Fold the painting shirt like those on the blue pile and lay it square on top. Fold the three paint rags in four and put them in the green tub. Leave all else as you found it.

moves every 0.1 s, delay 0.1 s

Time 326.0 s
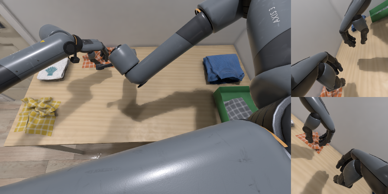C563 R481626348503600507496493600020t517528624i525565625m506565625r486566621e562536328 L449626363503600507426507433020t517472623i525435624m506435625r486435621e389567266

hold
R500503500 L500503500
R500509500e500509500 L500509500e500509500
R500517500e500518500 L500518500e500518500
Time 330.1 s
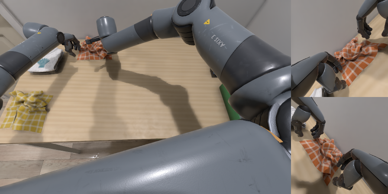C563 R450638390500600501463499593032t517522624i526571625m506571625r485572621e532553326 L404638391500600502485502401032t517478623i526429624m506429625r485429621e403571280

R501514499500505500500 L501509504
R499512499500504500500 L501509503
R499511499500504500500 L501509502
R498510500 L501510501
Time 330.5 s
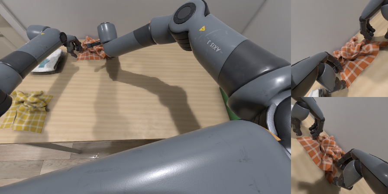C563 R450643390499600501469499595032t517522624i526571625m506571625r485572621e531557325 L404641393500600502485502401032t517478623i526429624m506429625r485429621e405572282

R496508500500501500500 L501509501
R497504500500501500500 L500505501
R499501499
Re499496500
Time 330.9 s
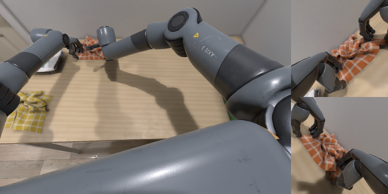C563 R449647390500600500472499596032t517522624i526571625m506571625r485572621e528560323 L405645393500600502485502401032t517478623i526429624m506429625r485429621e409573283

L500500499
hold
hold
R500500500
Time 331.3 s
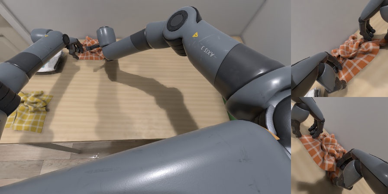C563 R449647390500600501472499596032t517522624i526571625m506571625r485572621e528559324 L405645393500600502485502401032t517478623i526429624m506429625r485429621e408574283

R500501500 L500501500
R500502500 L500502500
R500503500 L501502500
R500504500 L500503500
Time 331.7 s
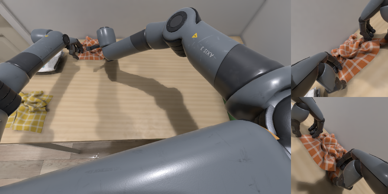C563 R449648390500600501472499596032t517522624i526571625m506571625r485572621e527560323 L404645393500600502485502401032t517478623i526429624m506429625r485429621e409574283

R500504500
R500504500
L500504500t500500501
Lm500499500
hold
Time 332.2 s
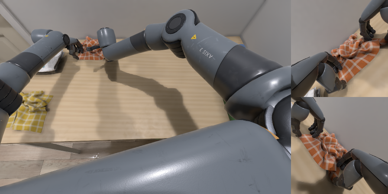C563 R449648390500600501472499596032t517523624i526571625m506571625r485572621e527560324 L404646394500600502485502401032t517478624i526429624m506429625r485429621e409574284

L500504500
hold
hold
R500505500
hold
R500504500
Lt501501500
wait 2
Rt500499500
R500504501499500500500 L500505500498500500500t500501499
R500505501498500500500
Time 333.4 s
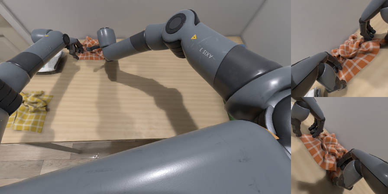C563 R449648391500600500472500596032t517523623i526571625m506571625r485572621e527561324 L404646394500600501485501401032t517477624i526429624m506428624r485429621e410574285

Lm500501500
R500504500 L500504500m500499500r500502500
Lt500495500i500502500m500501500r500505500
Lt501490499i500504500m500502500
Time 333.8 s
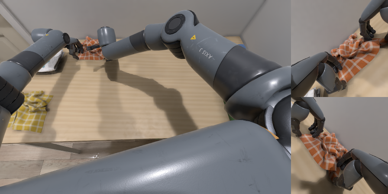C563 R449648390500600499472501596032t517523623i526571625m506571625r485572621e526561323 L404646394500600501485501401033t517478623i526429624m506429624r485430621e410574285

Lt501487498i500506499m500503500
Lt501491498r500502500
Lt500497500m500502500r500503500
Lt499503501i500500501
